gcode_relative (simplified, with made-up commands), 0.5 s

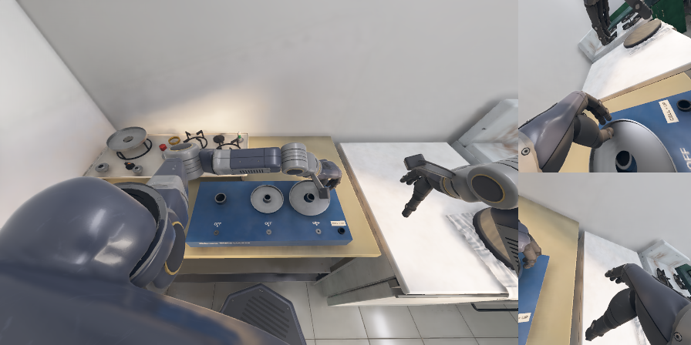R 514 -198 209, 0 0 -100, 100 0 0, 96, tips 15 -12 123, 21 106 124, 4 106 125, -13 107 122, -28 104 102. L 518 -6 112, 14 -12 -98, -74 65 -19, 11, tips 15 -34 125, 24 -60 125, 6 -60 125, -10 -40 66, -21 -39 59. Base. Head 28 50. Camera 102 36 610, 56 30 -77, 47 -88 0

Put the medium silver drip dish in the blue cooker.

T2 G91 G1 X-1.3 Y-2.6 Z-1.9 A0.9 B-0.6 C0.0 S0.0
T2 M100 (thumb) -0.1 -8.9 0.0
T2 M100 (index) 0.0 7.0 0.0
T2 M100 (middle) -0.2 8.9 0.4
